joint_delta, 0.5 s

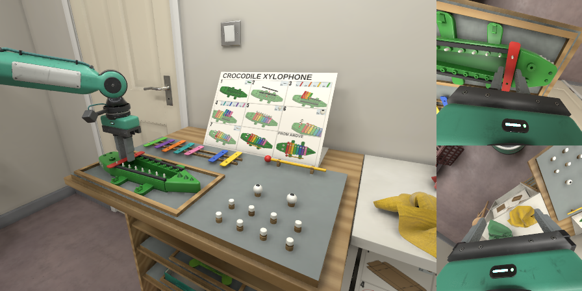R joints 101 37 -86 100 -79 99 -110, 577 -153 281, 0 0 -100, 10 100 0, 110. L joints 90 95 -104 112 84 -76 34, 406 566 62, 0 0 -100, -29 96 0, 26. Torso joints 644. Base. Camera 197 -109 336, 60 72 -36, 76 -65 -4

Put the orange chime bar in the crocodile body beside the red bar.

R500500500499500500499500 L503428536400534469473506 B500500500
